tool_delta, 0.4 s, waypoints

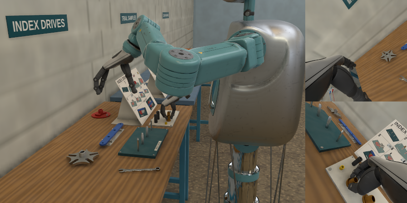R 81 597 1673, 0 100 0, -100 0 -3, 13, tips 15 30 125, 24 57 126, 6 58 125. L -124 245 960, 0 100 0, 99 0 -11, 96, tips 15 12 123, 21 -106 124, 4 -106 125. Base. Camera 632, -1 29 96, 100 2 0

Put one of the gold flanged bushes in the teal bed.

R500500495500500501487t501511497i499496498m500496498 L501500500
